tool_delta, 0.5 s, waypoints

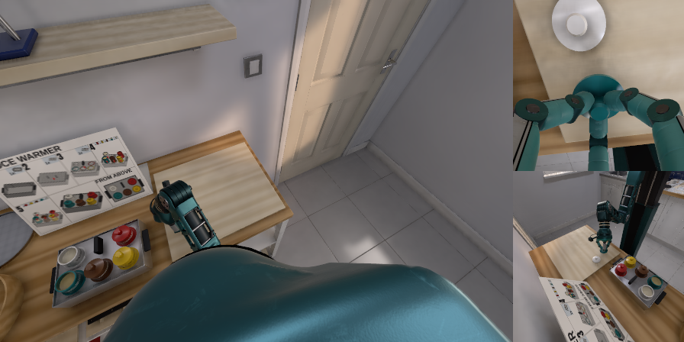R -279 673 249, 0 100 0, 98 0 -21, 12, tips 0 -14 152, 13 7 152, -12 7 152. Base. Camera 1606, 0 82 58, 100 0 0

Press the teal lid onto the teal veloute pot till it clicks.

R500500481500500500510t500524484i468482474m533481473 B500500500
